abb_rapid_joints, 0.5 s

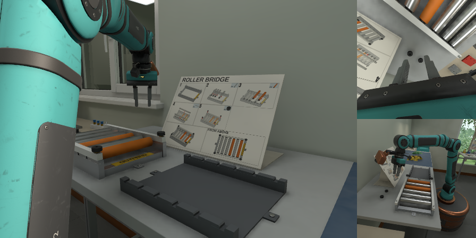R joints -20 13 79 3 76 -10, 782 270 162, 17 11 -98, -49 87 1, 38. Camera 14 -207 248, 91 39 -16, 39 -92 -1
MoveAbsJ [-19.8,12.5,79.5,2.7,76.3,-9.5], vmax, fine, tool0;
g_MoveTo 37.6;

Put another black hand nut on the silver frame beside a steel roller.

MoveAbsJ [-18.8,21.5,72.5,1.3,83.1,-32.4], vmax, fine, tool0;
